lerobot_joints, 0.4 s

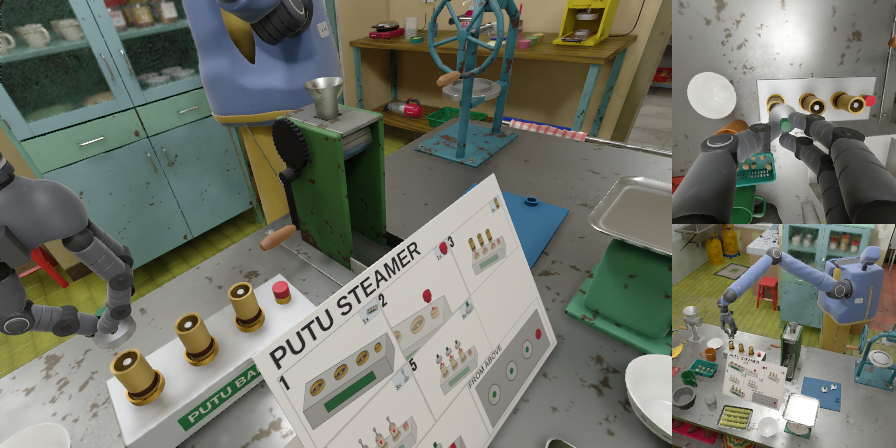R joints 25 126 -74 74 -57 46 10, 115 -1101 238, 2 7 -100, 68 73 6, 1, tips 0 -14 176, 15 14 178, -15 4 176. Torso joints 646. Base. Camera 470 -1295 529, -23 77 -59, 97 20 -11
{"j1.pos": 24.9, "j2.pos": 126.1, "j3.pos": -73.8, "j4.pos": 74.0, "j5.pos": -56.8, "j6.pos": 46.0, "j7.pos": 9.6, "grip.pos": 1, "thumb_x.pos": 0.0, "thumb_y.pos": -14.3, "thumb_z.pos": 175.9, "index_x.pos": 15.2, "index_y.pos": 14.4, "index_z.pos": 178.3, "middle_x.pos": -15.2, "middle_y.pos": 4.2, "middle_z.pos": 176.1, "t1.pos": 645.8, "forward.pos": 0.0, "left.pos": 0.0, "turn_left.pos": 0.0}

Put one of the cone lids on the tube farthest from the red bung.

{"j1.pos": 26.4, "j2.pos": 124.4, "j3.pos": -75.8, "j4.pos": 73.7, "j5.pos": -55.1, "j6.pos": 43.8, "j7.pos": 10.1, "grip.pos": 0, "thumb_x.pos": 0.0, "thumb_y.pos": -8.7, "thumb_z.pos": 173.6, "index_x.pos": 15.2, "index_y.pos": 6.1, "index_z.pos": 175.2, "middle_x.pos": -15.2, "middle_y.pos": 4.6, "middle_z.pos": 176.1, "t1.pos": 645.9, "forward.pos": 0.0, "left.pos": -0.1, "turn_left.pos": 0.0}
